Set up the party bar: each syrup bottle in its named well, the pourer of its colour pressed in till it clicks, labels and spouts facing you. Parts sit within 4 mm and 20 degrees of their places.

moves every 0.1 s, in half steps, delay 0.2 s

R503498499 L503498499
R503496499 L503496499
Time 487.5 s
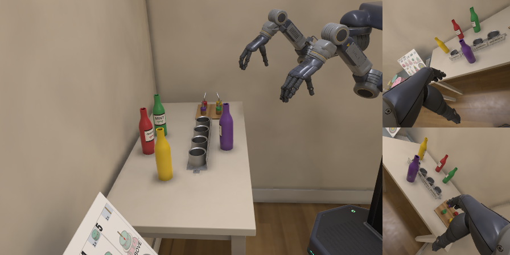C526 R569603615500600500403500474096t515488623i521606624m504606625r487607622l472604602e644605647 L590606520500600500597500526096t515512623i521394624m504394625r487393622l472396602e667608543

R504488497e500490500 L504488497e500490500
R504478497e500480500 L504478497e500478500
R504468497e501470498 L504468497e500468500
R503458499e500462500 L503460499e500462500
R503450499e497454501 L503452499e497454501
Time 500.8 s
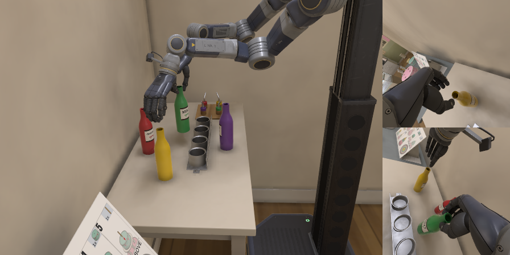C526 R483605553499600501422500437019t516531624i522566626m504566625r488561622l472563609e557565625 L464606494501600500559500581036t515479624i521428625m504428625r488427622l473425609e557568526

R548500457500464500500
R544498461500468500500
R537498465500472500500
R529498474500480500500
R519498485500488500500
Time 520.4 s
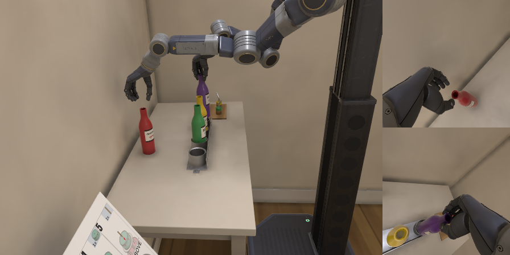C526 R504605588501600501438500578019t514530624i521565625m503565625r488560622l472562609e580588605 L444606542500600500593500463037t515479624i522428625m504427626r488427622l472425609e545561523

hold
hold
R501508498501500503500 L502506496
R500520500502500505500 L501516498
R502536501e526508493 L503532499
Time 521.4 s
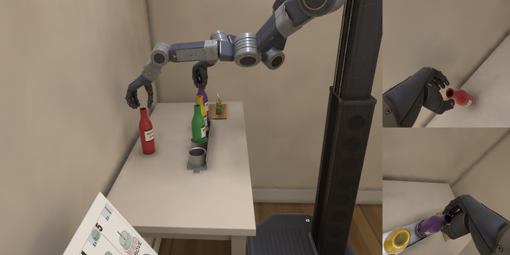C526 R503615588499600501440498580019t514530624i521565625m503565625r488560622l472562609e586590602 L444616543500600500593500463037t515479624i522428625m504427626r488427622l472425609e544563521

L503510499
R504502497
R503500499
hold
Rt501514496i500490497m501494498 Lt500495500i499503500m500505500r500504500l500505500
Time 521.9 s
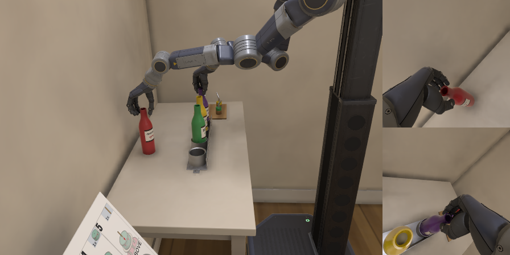C526 R503621588498600501440498580019t514530624i521565625m503565625r488560622l472562609e589591600 L444622542500600500593500463037t515479624i522428625m504427626r488427622l472425609e544564519

Rt500505499i500497499m500498499 Li499510500m500506500r500505500
Rt500499500i500501500m500501500r500501500l500501500 Lt500495500m500506500r500505500l500505500
Rt500498500i500502500m500502500r500503500l500503500 Lt500496500i500504500m500506500r500505500l500505500
Rt500497500i500503500m500503500r500504500l500504500 Lt500496500r500505500l500505500
Rt500496500i500504500m500504500r500505500l500505500 Lt500495499i500503499m500501499r500507500l501507500
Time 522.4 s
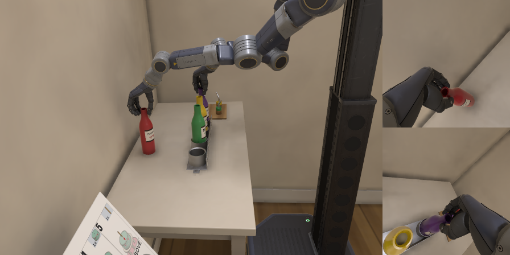C526 R503621588498600501440498580022t514529624i521567625m503566625r488560622l472562609e589591600 L444622542500600500593500463025t515474624i521436625m504434626r488432622l472430609e544564519

Rt500490500i500509500m500509500r500512500l500513500 Lt500491497i500506498m500501498
Rt501491500i500507500r500512500l500513500 Lt501486496i500509498m500503498
Rm501505500r500510500
Rr500504500 Li499510498m500505499r500501500l500501500
R503496499 Lt501487497i499510497r500502500
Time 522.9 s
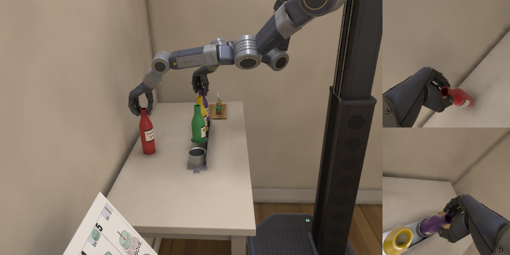C526 R503621588499600501440498580042t515519624i521576625m503575625r488574622l472577609e589591600 L444622543500600500593500463021t515471624i521436625m504435625r488440622l473438609e544564519

R503488499 Li499511497m501506499r500502500l500502500
R503476499 L504496497t501486496
R502458501498500499500 L502484496
R503448508498502499500 L504470497i500509497m500504498
R504454529498506499500 L509444496502498501500t501488497
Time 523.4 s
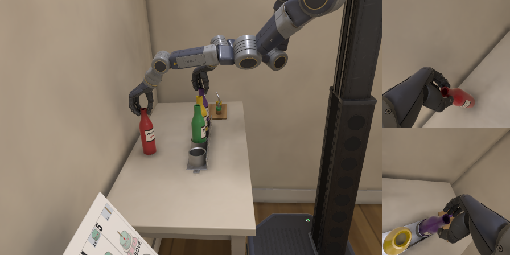C526 R503618588499600501440498580044t515517624i521576625m504576625r488577622l472579609e588591600 L444622542500600500593500463020t515472624i521437626m504436626r488442622l473440609e544564519

R507472548498508499500e495494520 L518428491500496500500e517492524
R509500567500512500500 L538434481500490500500t502486496e533504528
R509524576500514500500 L560452469500486500500t502484495i499510497m500505498e553522520
R510548574501514498500 L581474458500482500500t502483495e569538510
R507566566502512501500 L593490448498478499500i499511497
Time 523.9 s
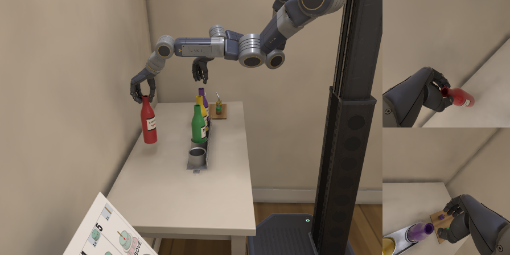C526 R504611601499600500447500585044t515517624i521576625m504576625r488577622l472579609e586590604 L450607540500600501595501468020t515472624i521437625m504436625r488442622l473440609e549564524

R507574562502510501500 L599500444499476497500
R508572560500512500500 L598502446501476498500
R506566555500510500500 L598502446501476498500t501485496e582544474
R505556549502508501500 L596502447499476497500t501486496i500511497e580538466
R505540536502506501500 L589500451499478497500i500510497m501504499e571536455
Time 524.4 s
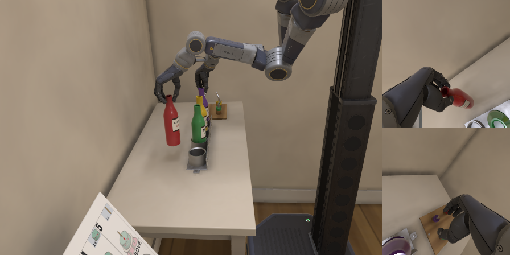C526 R506630619500600499456501590044t515517624i521576625m504576625r488577622l472579609e595592598 L475605527499600501599501488020t515471624i521437626m503436625r488442622l473440609e572577522

R504522520502506501500 L580500455499480497500t501487497e563532449
R504508506 L560502465499484497500t501488497e543522459
L537502476498490499500i499509497e524512474
R501500498 L517500488t501489497i499508497
L506500496m500503499
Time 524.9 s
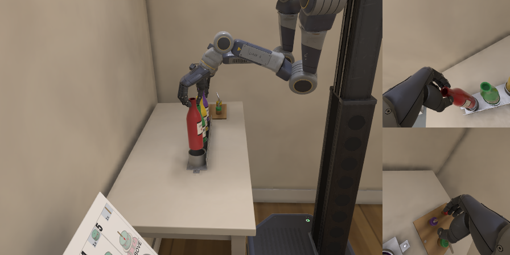C526 R506637626500600500460500592044t515517624i521576625m504576625r488577622l472579609e596592598 L494604516499600501600500505020t515472624i521437626m504436626r488442622l473440609e590586510

hold
Lt501487497i500509498
Lt501485496i500510497m500504498
hold
R502504496 L503500499t501487496
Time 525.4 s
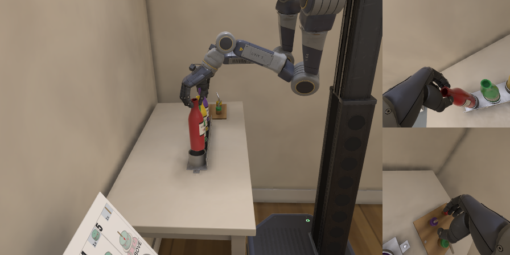C526 R506638626500600500460500592044t515517624i521576625m504576625r488577622l472579609e596592598 L496605515500600500600500507020t515472624i521437626m504436626r488442622l473440609e592587509

R502516496 L502504501496500503500i499509497
R503532499 L503514499
R502550501 L503528499496500503500t502485496i499510497
R501562503 L501542498t502483495i499511496m501505498
R496562507 L501552498i499512496
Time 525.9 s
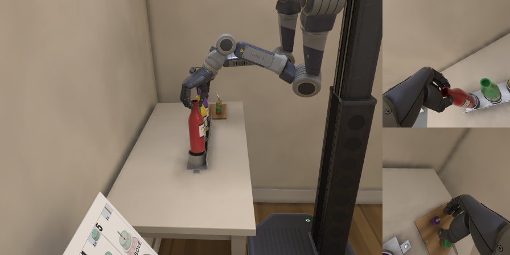C526 R506643626500600500460500592044t515517624i521576625m504576625r488577622l472579609e596592598 L496607515499600498600502507020t515472624i521437625m504436625r488442622l473440609e593588507

R496550509499500502500e489494521 L503550499
R499536506 L503536499t502482494
R504520502 L502518496t502481494
R501506498500500500500 L504506497
Li500513496
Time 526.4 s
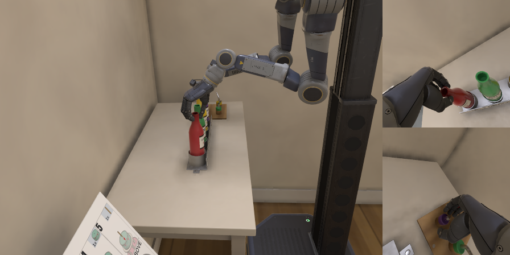C526 R505657628500600500460500592044t515517624i521576625m504576625r488577622l472579609e595592600 L496619515498600497600502507020t515471624i521437625m504436625r488442622l473440609e595591498

R503498499
Lt502482495i499512496
Rt500508500i500491500m500492500r500491500l501491500 Lt501491498i499506498m500503499
Rt500512500i500488500m500488500r500488500l501488500 Lt500501500i499500500m500501500
Rt500511500i500489500m500489500r500489500l500489500 Lt500501500i500499500m500498500r500498500l500498500
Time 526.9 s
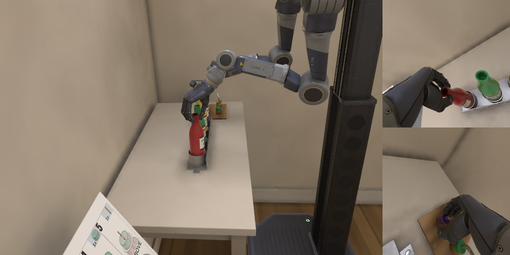C526 R505657628500600500460500592043t515518624i521576625m504576625r488576622l472578609e594592600 L496619515498600497600502507020t515471624i521437625m504436625r488442622l473440609e595591497

Rt500502500i500499500m500500499r500496500l500496500 Lt500502500i500497500m500497500r500497500l500497500
Rt501507498i500496498m500500498 Lt500503500i500496500m500496500r500495500l500495500
Rt502517495i499491497m500497498 Lt500506500i500492500m500493500r500489500l500490500
Rt502520493i499488496m500495498 Lt500505500i500494500r500488500l500489500
Rt501511497i499492498m500497499 Ll500491500
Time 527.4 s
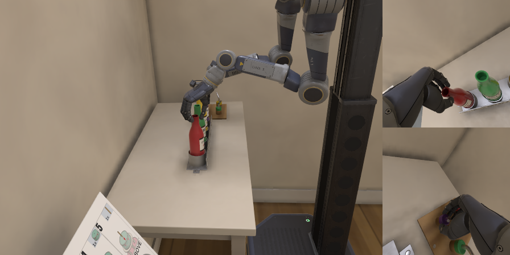C526 R505657628500600500460500592024t515528624i521567625m504568625r488565622l472566609e594592600 L496619515498600497600502507028t515475624i521432626m504432626r488437622l473436609e595591497

Rt501512497i500489497m500494499r500497500l500497500
hold
R501492498 L501492498
R501480498 L501480498501500498500
R502458496500498500500 L504462491504502497500
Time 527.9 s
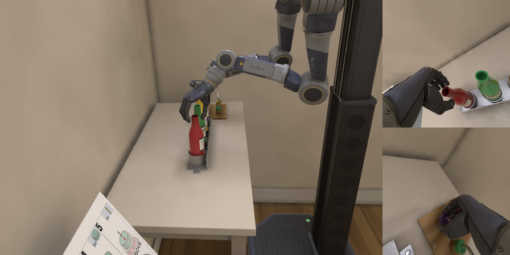C526 R505657628500600500460500592022t515529624i521567625m504567625r488562622l472564609e594592600 L496619515498600497600502507037t515479624i521427626m504427626r488427622l473425609e595591497

R502434496500496500500t501515496i499489498m501494499r500499500l500499500 L512446479504506497500
R503426490501492498500 L522444455504510497500e495502497
R504436484501484498500 L534456427501516498500e500512455
R501450480500478500500t501517495i499488497m500494498 L538468419500520500500e502520414
R501464480500476500500i499488496 L536476424500518500500e506514425
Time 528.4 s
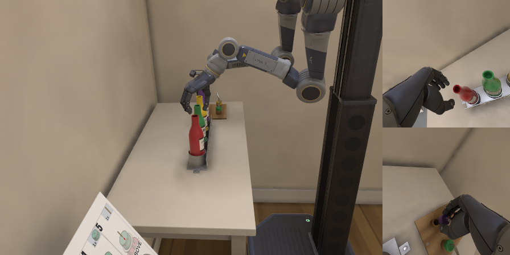C526 R505645627500600500457500590022t515529624i521566626m504567626r488561622l472563609e596592599 L498609511500600500600500503037t515480624i521427626m504427626r488427622l473425609e594590500

R502474479500476500500t501518494 L531480433501516498500e512502486
R502474479500474500500 L534478432501518498500e511492537
R500470478500470500500t502519494 L541474418500520500500e498492544
R502466474499464502500i500487496m501493497 L546472407500524500500e479500516
R502464470499462502500 L547472401498526499500
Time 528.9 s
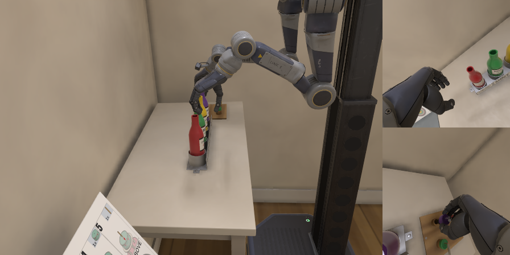C526 R505635622501600500438500579022t515529624i521566626m504567626r488561622l472563609e600593593 L507601491500600500599500486037t515480624i521427626m504427626r488427622l473425609e596592491

R501462467500464500500 L544474397498524499500
R501462467501464498500t502520494 L546474398500524500500
R502462470500462500500 L547472401501526498500
R503464472500462500500t503521493i498486496 L545470404501526498500e529478356
R504464473500464500500e502498519 L545470409500524500500e543464368
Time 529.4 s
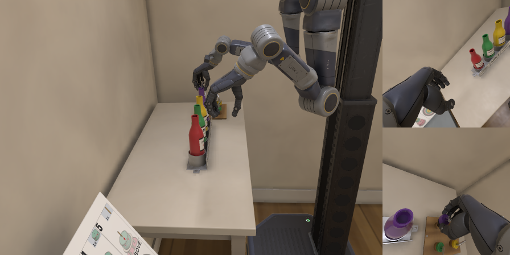C526 R505624613501600500414500550022t515529624i522566626m504567625r488561622l472563609e602594587 L520593461500600499592500462037t515480624i521427626m504427626r488427622l473425609e592594477

R503464472500464500500t503522492m500492497 L543472414500522500500e557450381
R502464474500462500500 L535476430500518500500e555446402
R501464471500462500500 L523484453502512501500e544456435
R501464471498464499500 L514492476500508500500e527472464
R502464474498464499500i500484495 L506496492e510486485
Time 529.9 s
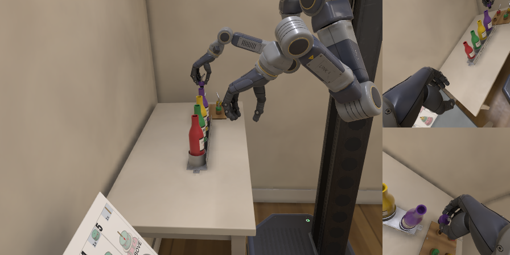C526 R505614605500600501401500517022t515530624i521567626m504567625r488561622l472563609e602593592 L530586439500600499583500444037t515480624i521427626m504427626r488427622l473425609e604583443

R502466474497464501500 L502498501500500500500
R502472474497464501500
R503476472500462500500
R503482472500462500500
R501488471500464500500
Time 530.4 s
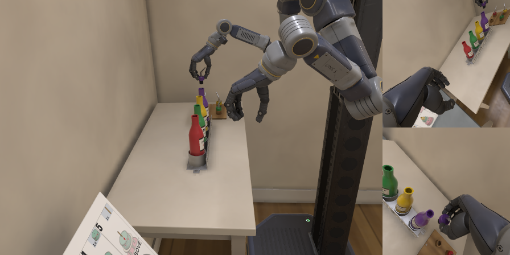C526 R505606598500600500402500482021t515530623i522566626m504567625r488561622l472563609e599590606 L531585437500600500582500442037t515480624i521427626m504427626r488427622l473425609e608580439

R501492471499464502500
R501496476497468501500
R501498480498472499500
R503502486500480500500
R503508490500488500500
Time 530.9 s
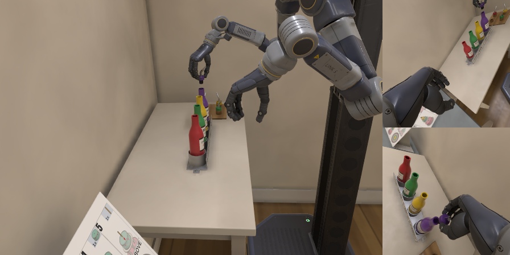C526 R505604590500600500413500451021t515530623i522566626m504567625r488561622l472563609e595586615 L531585437500600500582500442037t515480624i521427626m504427626r488427622l473425609e608580439

R503508495
R503504499
hold
hold
hold
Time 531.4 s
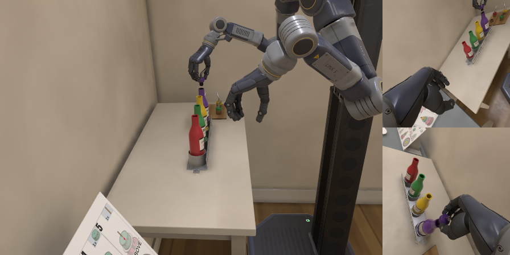C526 R505605588501600500417500444021t515530623i522566626m504567625r488561622l472563609e593586616 L531585437500600500582500442037t515480624i521427626m504427626r488427622l473425609e608580439

hold
R503498504
L503500504
R501500503
hold
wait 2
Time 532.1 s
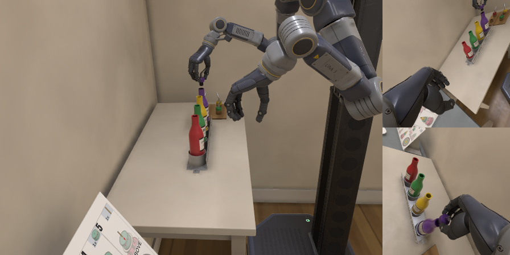C526 R505605589501600500417500444021t515530623i522566626m504567625r488561622l472563609e594586616 L531585437500600500582500442037t515480624i521427626m504427626r488427622l473425609e608580439

R502506501t503526491i498482494m501491497
R502516501499500502500t504534485i498477491m501488496
R502520501t504536483i498476490e510504494
R502522501t505537482i499474490m500485495r500498500l500498500
R504524502
R503528499
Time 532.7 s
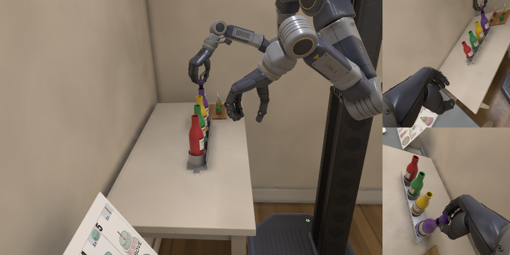C526 R504609589500600500417500444021t515530623i520566626m504567626r488561622l472563609e595586615 L531585437500600500582500442037t515480624i521427626m504427626r488427622l473425609e608580439

R502528501
R502530501t503530488i498478492m501487495
R504530502t503526490i498480493m501488495
R502534501t503530487m501489496
R502534501t504535484i499477492m501487496
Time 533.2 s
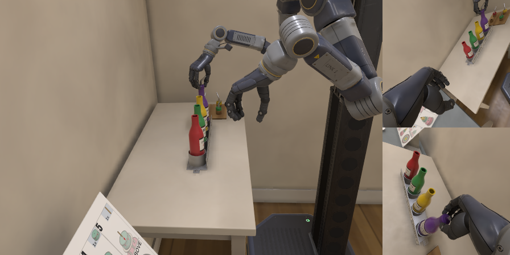C526 R504614589499600499417499445020t515531623i522566626m503566626r488559622l472561609e597588611 L532585437500600500582500442037t515480624i521427626m504427626r488427622l473425609e608580439

Rt505537482i499476491
R499526502
R500516500
R500502500m502486495
R500490500
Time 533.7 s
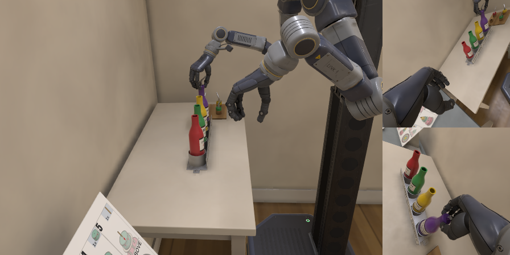C526 R505615589498600500417498445019t515532623i524565625m503567625r488559622l472561609e598588610 L532585437500600500582500442037t515480624i521427626m504427626r488427622l473425609e608580439

R500482500
R503480499
R504486500
hold
hold
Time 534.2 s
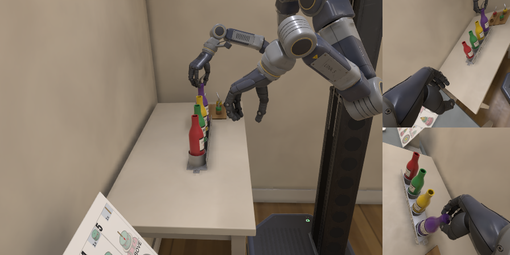C526 R504612589500600500417500444019t515532623i524565626m504568626r488559622l472561609e596588613 L531585437500600500582500442037t515480624i521427626m504427626r488427622l473425609e608580439

hold
R502506501
R502512501t505535483i496478491
R504514500
R504514500
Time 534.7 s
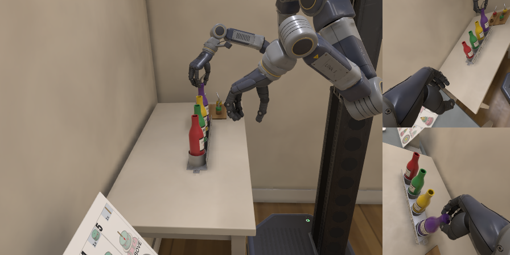C526 R504612589500600500417500444019t515532623i524565626m504568626r488559622l472561609e596588613 L531585437500600500582500442037t515480624i521427626m504427626r488427622l473425609e608580439

hold
R502504501
R502504501
Rt505536483i496477491
Rt504528488i497482494m501489496
Rt501510497i499494498m500496499
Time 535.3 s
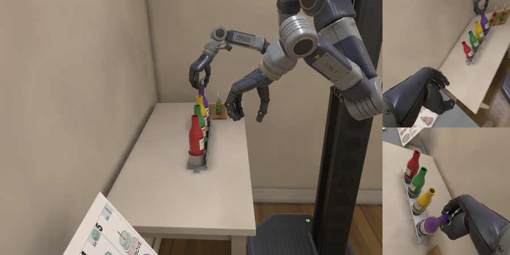C526 R505614589499600500417499444019t515532623i524565626m504567626r488559622l472561609e597588611 L531585437500600500582500442037t515480624i521427626m504427626r488427622l473425609e608580439

R502502501t500499500i501500500m500501500r500501500l500501500
Rt500498500i500502500m500502500r500503500l500503500
R502498501t500497500i500503500m500503500r500504500l500504500
R502490501t500497500i500504500m500504500r500505500l500505500
R504476502t500489501i499510500m500509500r500512500l499515500
R511452505i498508500m501506500r500512500l500513500e490486529
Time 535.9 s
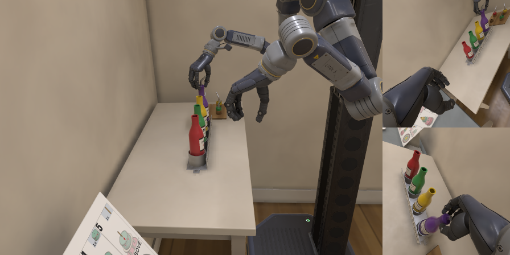C526 R504614589500600500417500444026t515528623i524568626m503571626r488562622l472564609e597588611 L531585437500600500582500442037t515480624i521427626m504427626r488427622l473425609e608580439

R515432510i498504500m501502500r500510500l501510500
R513432513498498499500
R510444516499496497500i499500499l500501500
R514464534501490498500
R523486554500484500500i499500500
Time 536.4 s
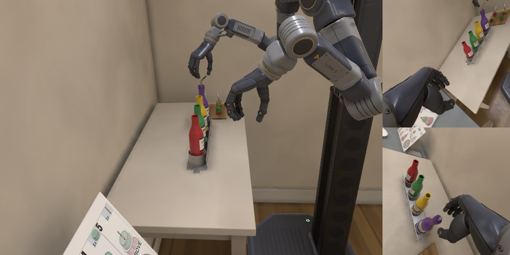C526 R507600591500600499417500444043t515518624i522576626m504576626r487576622l473579610e594585618 L532585437500600500582500442037t515480624i521427626m504427626r488427622l473425609e608580439

R528516565500480500500
R530540571500480500500
R531556573500478500500
R532564576500478500500e528494507
R532566576500476500500
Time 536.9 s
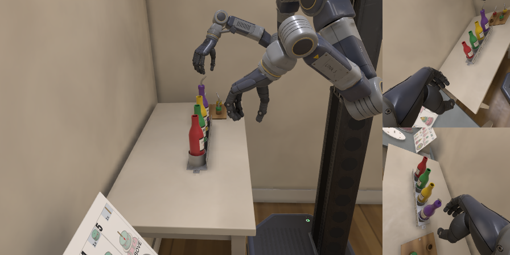C526 R513603607500600500428500431044t515517624i521576626m504576626r487577622l472579609e598582622 L531585437500600500582500442037t515480624i521427626m504427626r488427622l473425609e608580439

R532564579500476500500
R532562579500476500500
R531562578500478500500
R532564576502478501500
R532562576502476501500
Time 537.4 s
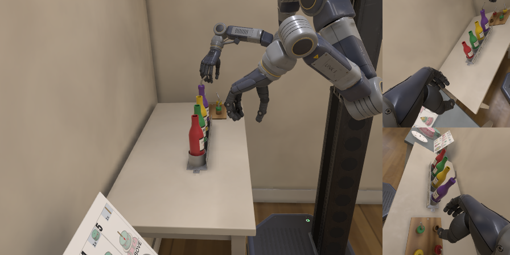C526 R520619626501600499443500418044t515517624i521576626m504576626r487577622l472579609e602580625 L531585437500600500582500442037t515480624i521427626m504427626r488427622l473425609e608580439

R530558571500478500500
R526550560500482500500
R521536544502486501500
R513520527502492501500
R507508513
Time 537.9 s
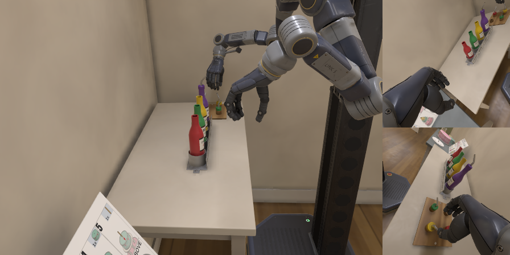C526 R528636647501600499461499408044t515517624i521576626m504576626r487577622l472579609e598575632 L531585437500600500582500442037t515480624i521427626m504427626r488427622l473425609e608580439

hold
hold
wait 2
R501500498
R502500496
R502500496500498500500
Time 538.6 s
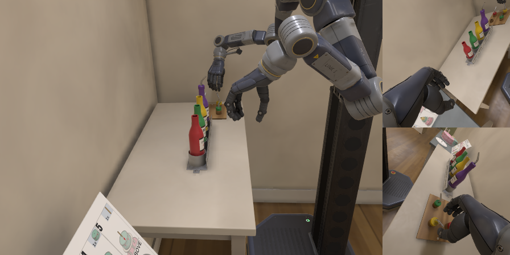C526 R529638649501600499463500407044t515517624i521576626m504576626r487577622l472579609e596573634 L531585437500600500582500442037t515480624i521427626m504427626r488427622l473425609e608580439

hold
hold
R502510501e500496504
R502524501
R501542498502500501500
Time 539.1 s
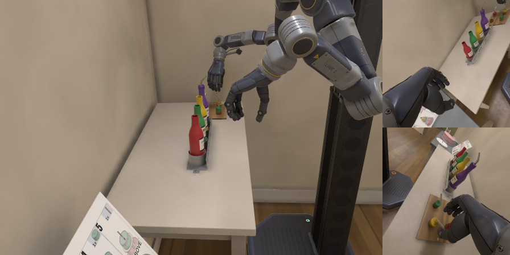C526 R529638649501600499464500407044t515517624i521576626m504576626r487577622l472579609e596574634 L531585437500600500582500442037t515480624i521427626m504427626r488427622l473425609e608580439

R500556496
R498560490
R497556487
R500542491
R502528496
